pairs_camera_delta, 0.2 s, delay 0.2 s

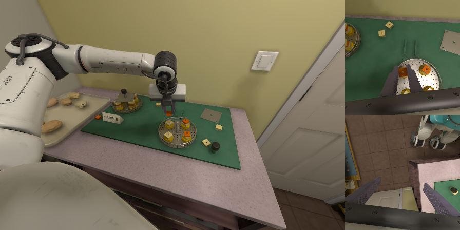R 428 107 137, 0 78 63, -85 -33 41, 128. L -16 -21 547, 1 42 91, 100 1 -2, 24. Base. Head 32 39. Camera 432, 0 -78 -63

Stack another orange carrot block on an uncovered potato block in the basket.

R: position x=+0 y=+0 z=+0 | L: position x=+0 y=+6 z=+5 rotation rx=-0.1 ry=+0.1 rz=+0.0 grip=-5 | base forward=+0 left=+0 turn_left=+0.0
